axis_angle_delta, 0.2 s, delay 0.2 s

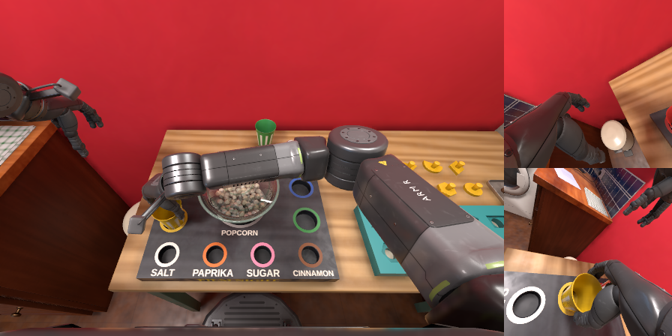R 325 217 978, 0 0 -100, 51 86 0, 63, tips 15 7 124, 23 86 125, 6 85 125, -10 41 59, -22 41 54. L 451 400 1109, 0 0 -100, -99 -17 0, 86, tips 15 3 125, 24 -98 125, 6 -97 125, -10 -40 66, -21 -39 59. Base. Head 0 52. Camera 67 3 1472, 62 0 -79, 0 -100 0

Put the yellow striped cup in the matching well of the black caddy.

right position: -0.1 0.1 -0.9; rotation: 0.60 -0.80 0.04 0.1; gripper: 4.9; thumb: 0.0 0.6 0.0; index: 0.0 -0.4 0.0; middle: 0.0 -0.2 0.0; ring: 0.0 0.0 0.1; little: 0.1 -0.1 0.1
left position: 0.0 0.0 0.0; gripper: 8.5; thumb: 0.0 0.0 0.0; index: 0.0 0.0 0.0; middle: 0.0 0.0 0.0; ring: 0.0 0.0 0.0; little: 0.0 0.0 0.0
head: 0.0 -0.1
